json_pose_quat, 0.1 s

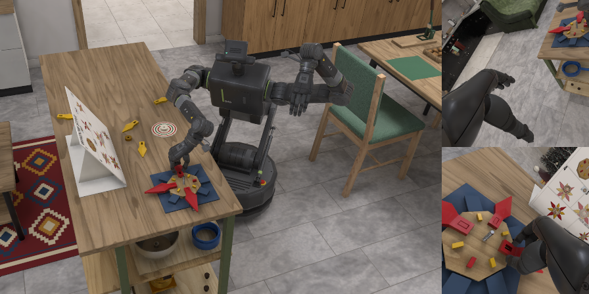R 741 -74 824, 0 0 -100, 63 -78 0, 9, tips 15 29 124, 15 61 125, 6 45 62, -10 42 56, -22 42 51. L 460 328 1082, 0 0 -100, -100 0 0, 96, tips 15 12 123, 21 -106 124, 4 -106 125, -13 -107 122, -28 -104 102. Base. Camera 2035 456 2103, -75 -20 -63, -30 95 5
{"right": {"position": [0.741, -0.074, 0.824], "rotation": [0.000, 0.943, 0.332, 0.001], "gripper": 0.009, "thumb": [0.015, 0.029, 0.124], "index": [0.015, 0.061, 0.125], "middle": [0.006, 0.045, 0.062], "ring": [-0.010, 0.042, 0.056], "little": [-0.022, 0.042, 0.051]}, "left": {"position": [0.460, 0.328, 1.082], "rotation": [0.001, 0.707, -0.707, 0.000], "gripper": 0.096, "thumb": [0.015, 0.012, 0.123], "index": [0.021, -0.106, 0.124], "middle": [0.004, -0.106, 0.125], "ring": [-0.013, -0.107, 0.122], "little": [-0.028, -0.104, 0.102]}, "base": [0.000, 0.000, 0.000]}

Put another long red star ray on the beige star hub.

{"right": {"position": [0.741, -0.073, 0.820], "gripper": 0.000, "thumb": [0.020, 0.065, 0.109], "index": [0.022, 0.028, 0.109], "ring": [-0.011, 0.042, 0.056], "little": [-0.021, 0.042, 0.051]}}
